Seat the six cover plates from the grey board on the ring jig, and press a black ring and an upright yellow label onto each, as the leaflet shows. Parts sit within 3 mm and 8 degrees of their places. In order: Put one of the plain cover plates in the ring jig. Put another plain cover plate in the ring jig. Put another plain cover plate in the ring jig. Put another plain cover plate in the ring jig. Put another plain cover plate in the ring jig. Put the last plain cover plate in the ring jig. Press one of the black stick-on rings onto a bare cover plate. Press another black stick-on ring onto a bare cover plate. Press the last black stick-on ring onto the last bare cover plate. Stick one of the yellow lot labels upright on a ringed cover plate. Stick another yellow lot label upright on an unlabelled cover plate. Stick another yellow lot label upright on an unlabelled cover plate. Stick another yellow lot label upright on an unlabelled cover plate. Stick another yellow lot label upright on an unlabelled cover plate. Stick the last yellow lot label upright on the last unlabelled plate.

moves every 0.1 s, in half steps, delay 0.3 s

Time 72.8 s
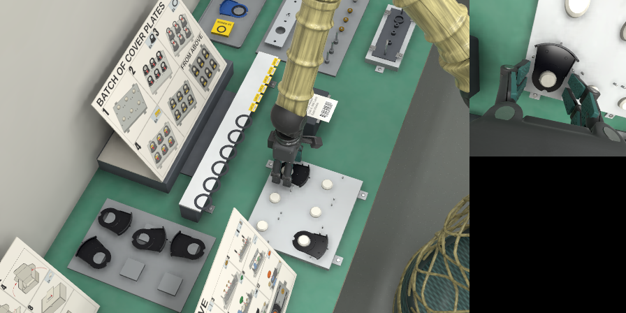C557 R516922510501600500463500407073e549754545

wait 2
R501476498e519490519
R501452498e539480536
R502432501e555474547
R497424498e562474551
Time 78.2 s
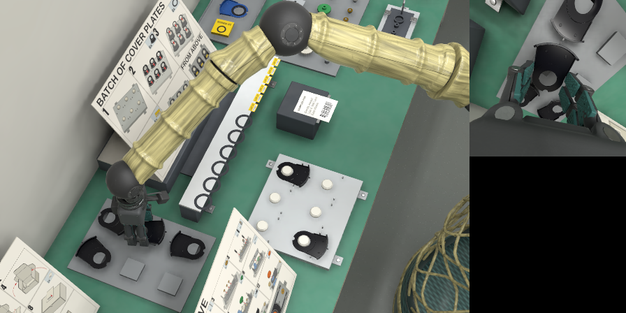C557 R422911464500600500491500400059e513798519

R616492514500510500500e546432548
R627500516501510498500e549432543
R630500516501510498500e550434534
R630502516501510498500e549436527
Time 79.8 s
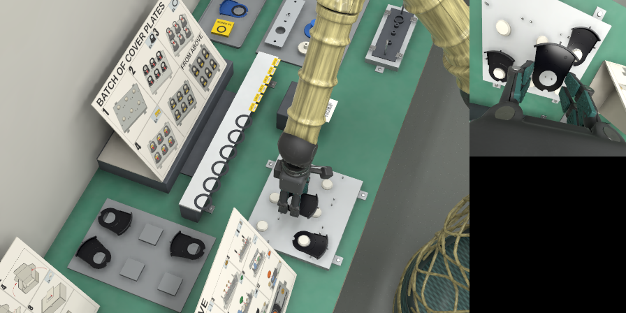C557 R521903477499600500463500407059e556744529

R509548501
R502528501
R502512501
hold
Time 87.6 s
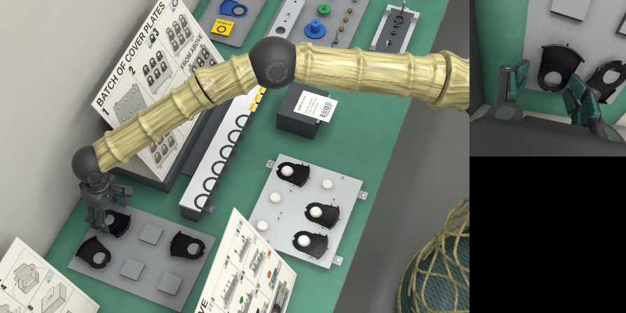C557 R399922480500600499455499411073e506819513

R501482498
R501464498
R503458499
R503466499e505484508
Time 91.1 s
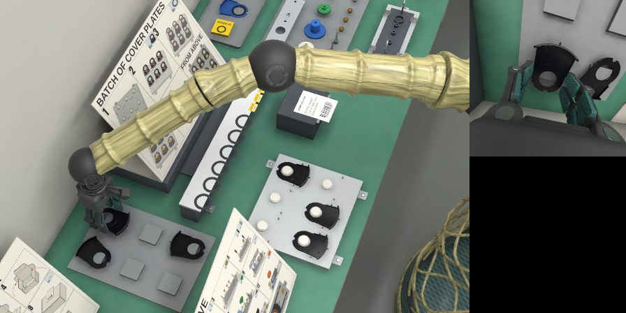C557 R398918478500600500454500411059e506818511

R553452505
R590474507500498500500
R613488512
R622494513e550414570
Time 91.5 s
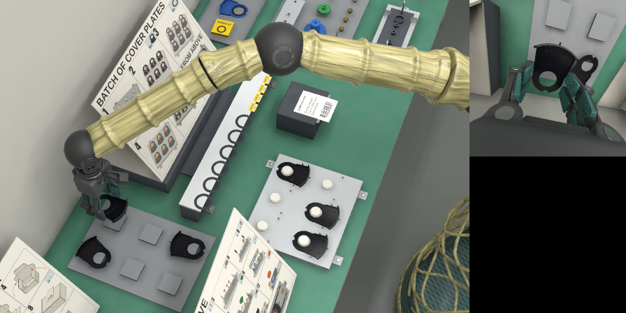C557 R400901478500600500454500411059e510807515

R626500514501498498500e551424565
R626502514e552432556
R626500514499498497500e553436548
R626498514e553440540
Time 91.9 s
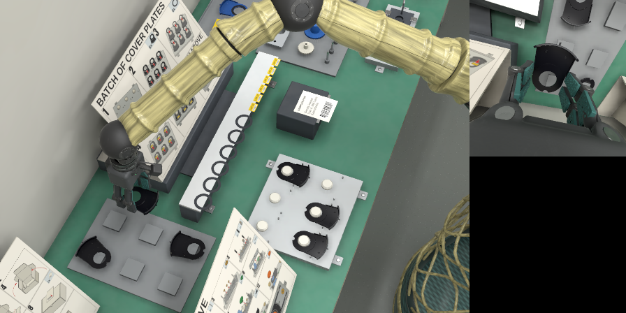C557 R423898480499600500455499411059e520786529

R626500514502498497500e553444536
R625502513e553448531
R624500514501498498500e554448527
R625500515e555448521
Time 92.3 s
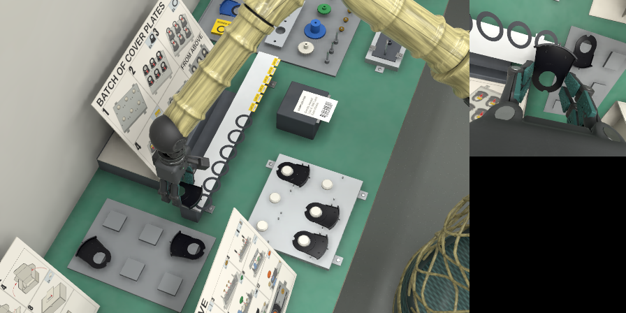C557 R450898483499600499457499410059e532771540

R626500514501498498500e556450516
R622504513e553456510
R613512512501498498500e542462501
R597526512e526474488
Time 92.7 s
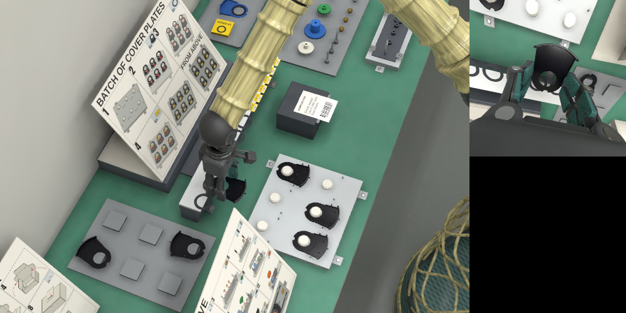C557 R477898486499600500458499409059e544759546

R567552507
R537572505501498498500
R516568501
R504548500e467522477
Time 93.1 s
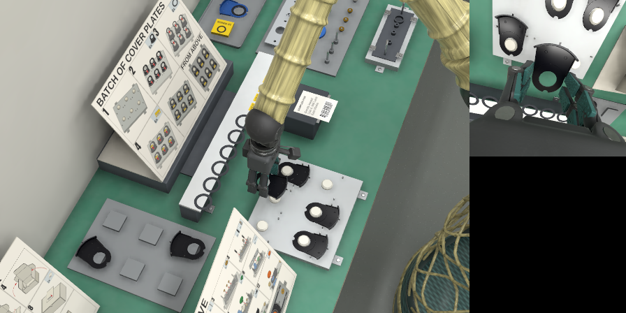C557 R502901489499600500459499409059e554750546

R502524501e481516493
R500510500e493506496
Re498502496
R500500496
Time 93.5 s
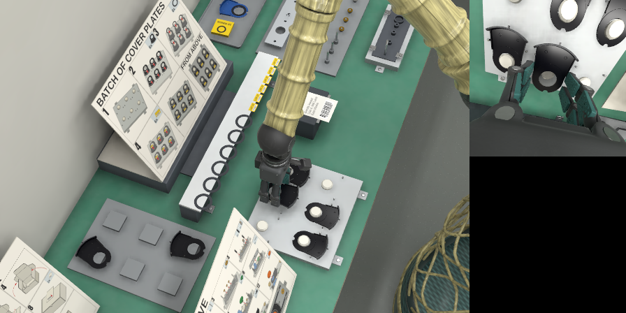C557 R507914489500600501460500408059e547754537

hold
hold
R501500503
hold
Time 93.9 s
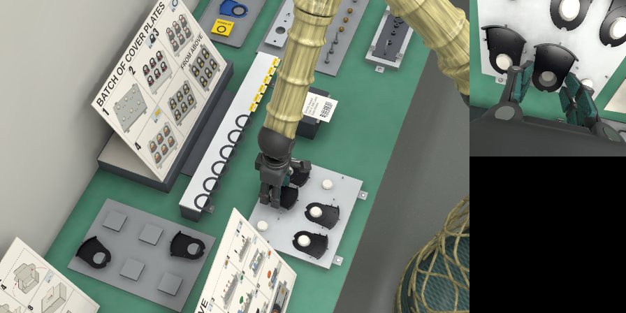C557 R507916489500600500460500408059e546754537

R500498500
hold
hold
hold
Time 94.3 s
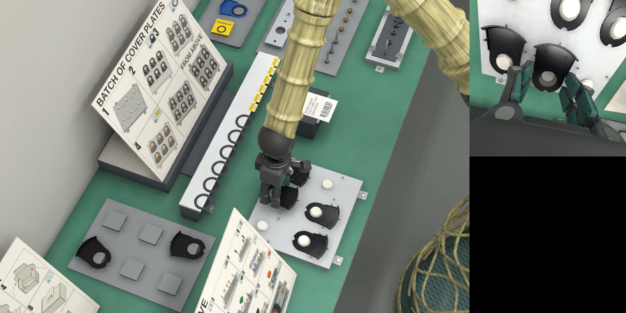C557 R507916490500600500460500408059e546754537

R501514498
R499528497
R499532497
R500524500
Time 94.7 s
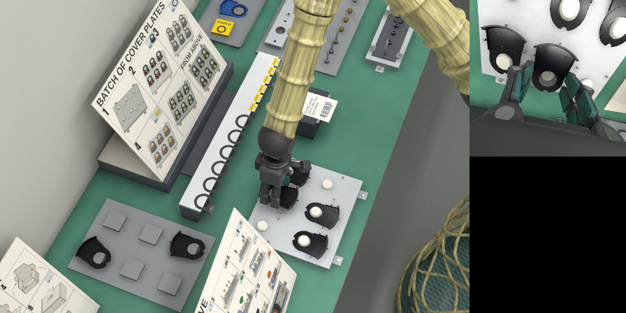C557 R507916489499600500460500408059e546754537

R502512501498500499500
R501506498500500500514
R501502498500500500500
hold
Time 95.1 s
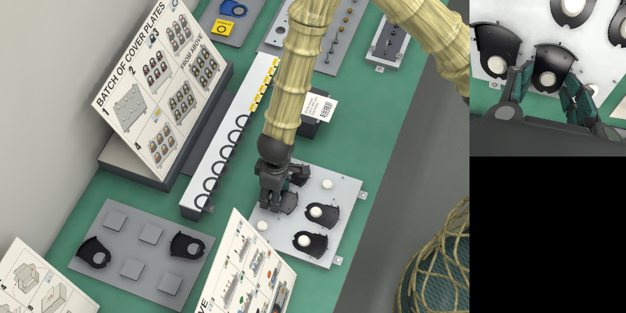C557 R506921489500600500460500408059e542757533

hold
hold
R500500500
hold
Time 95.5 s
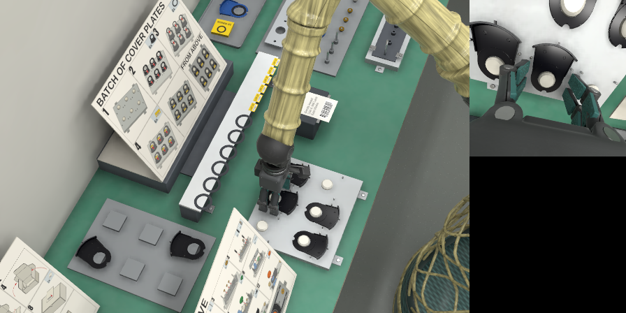C557 R507922489500600500460500408073e542758533

hold
R500478500
R500454500e530478531
R503430499e544472547
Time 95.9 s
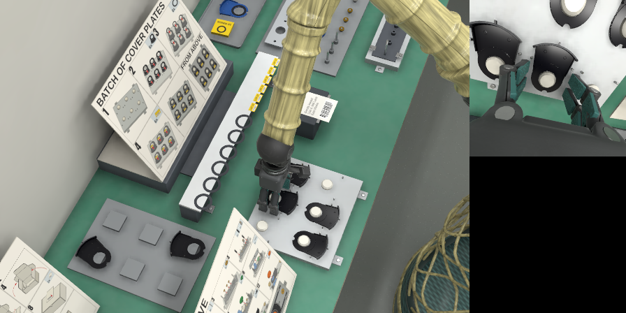C557 R506922489500600500460500408073e542758533

R498422499e549472550
R476432489500502500500e531484536
R451452481500504500500e505502518
R419476470501506498500e473522497
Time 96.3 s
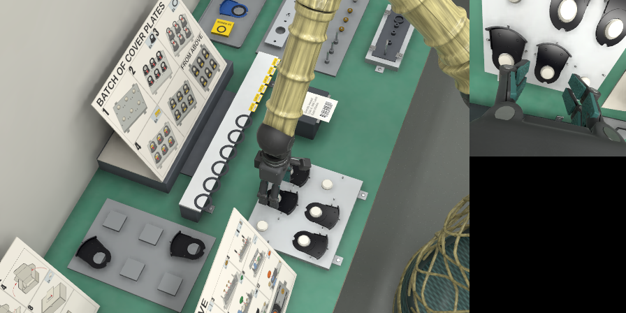C557 R506911489500600500460500408073e548754539

R396492462500508500500e451538481
R385500458500510500500e443544471
R383500457500510500500e443546464
R385498458499510502500e446548461
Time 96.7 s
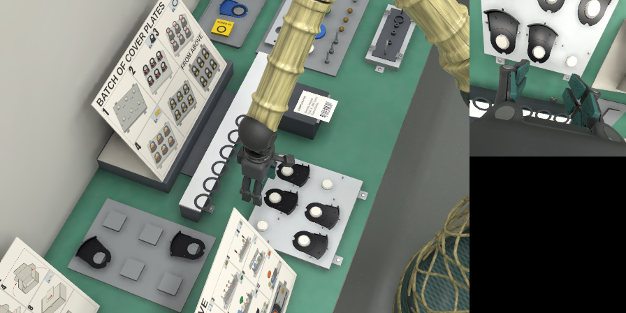C557 R493902484501600500457500410073e549753543

R385498458499510502500e447548460
R385500458501510503500e446552454
R385500458501508503500
R385500458499508502500
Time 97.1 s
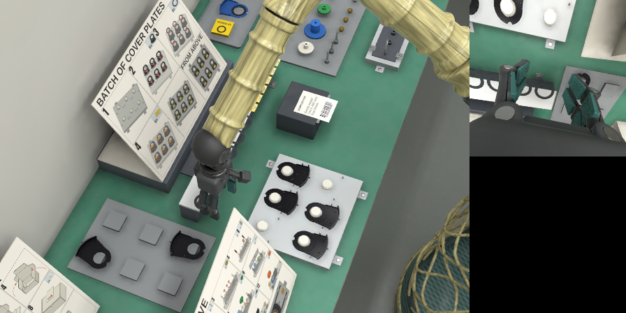C557 R468902476501600500450501413073e537763536

R385498458499510502500e453562444
R383498457499510502500e453568440
R383500457500508504500e455574433
R384500455500508504500e456582427
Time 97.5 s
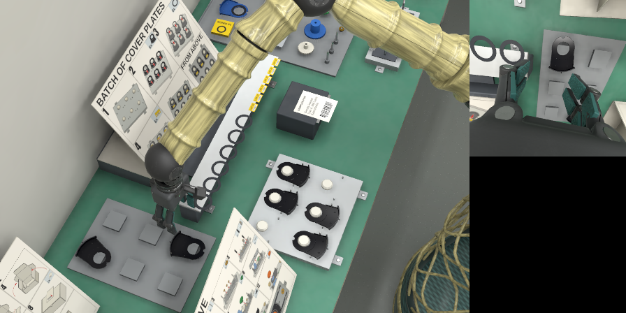C557 R442902467501600500444501417073e526775525

R387500457501510503500e459592422
R399500462499508502500
R410504467499508502500
R423514472500506504500
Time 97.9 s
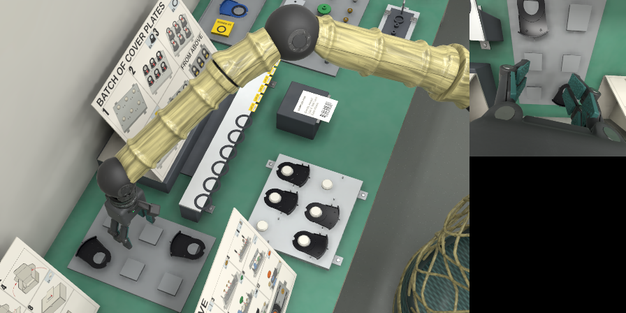C557 R417902457501600500439501421073e515792511

R440536476500504504500
R459554483501504503500
R479554492
R495540497
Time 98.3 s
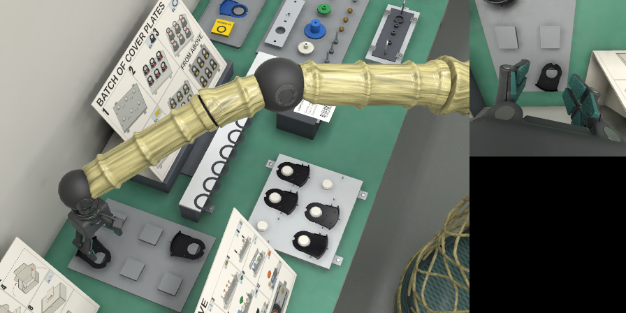C557 R399904451501600500435500424073e508815494

R500518500
R502506497
hold
R502500501
